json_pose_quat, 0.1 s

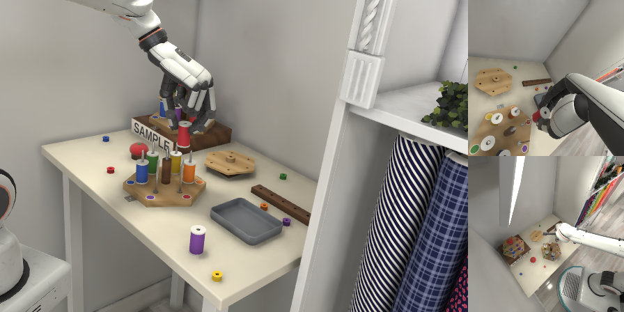R 506 -174 202, 0 0 -100, 26 -96 0, 22, tips 22 42 176, 34 85 178, 9 86 178, -15 61 79, -31 60 72. Camera -412 -619 587, 86 30 -41, 37 -92 12
{"arm": {"position": [0.506, -0.174, 0.202], "rotation": [0.002, -0.991, -0.133, 0.001], "gripper": 0.022, "thumb": [0.022, 0.042, 0.176], "index": [0.034, 0.085, 0.178], "middle": [0.009, 0.086, 0.178], "ring": [-0.015, 0.061, 0.079], "little": [-0.031, 0.060, 0.072]}}

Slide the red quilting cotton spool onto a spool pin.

{"arm": {"position": [0.505, -0.175, 0.196], "rotation": [-0.003, -0.991, -0.133, 0.003], "gripper": 0.008, "thumb": [0.023, 0.057, 0.173], "index": [0.033, 0.078, 0.176], "middle": [0.009, 0.079, 0.175], "ring": [-0.014, 0.061, 0.079]}}
